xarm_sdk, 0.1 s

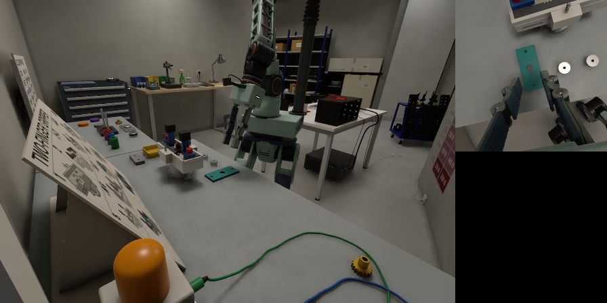R 468 26 114, 35 -16 -92, -41 -91 0, 35. Base. Camera 1062 319 349, -82 -42 -38, -46 89 1
arm.set_servo_cartesian([468.4, 26.4, 114.3, 179.8, -22.9, -24.1])
arm.set_gripper_position(217)
base.move(0.0, 0.0, 0.0)

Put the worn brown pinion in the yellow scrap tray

arm.set_servo_cartesian([474.9, -3.4, 144.6, 179.7, -22.8, -24.1])
arm.set_gripper_position(192)
base.move(-0.1, -0.1, 0.0)
